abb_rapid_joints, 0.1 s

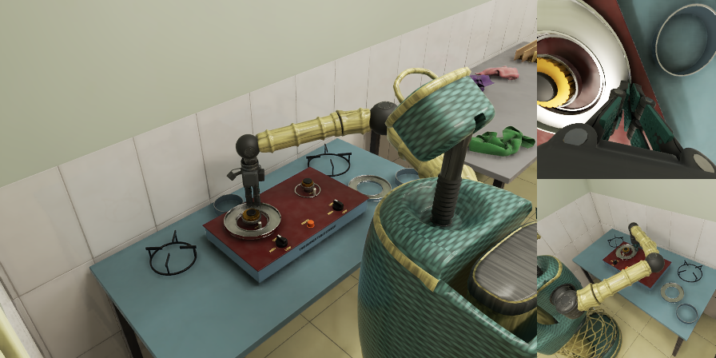R joints 96 26 80 90 -85 -83 12, 799 -8 102, 0 0 -100, 78 -62 0, 5. Torso joints 603. Base. Camera -328 695 1080, 68 -47 -56, -60 -80 -6
MoveAbsJ [95.8,25.9,79.9,89.8,-84.7,-82.6,11.6], vmax, fine, tool0;
g_MoveTo 4.9;
Set_torso [602.9];
Set_base [0.0,0.0,0.0];

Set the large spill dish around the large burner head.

MoveAbsJ [95.5,25.7,80.7,89.6,-85.0,-83.4,11.6], vmax, fine, tool0;
g_MoveTo 0.1;
Set_torso [601.2];
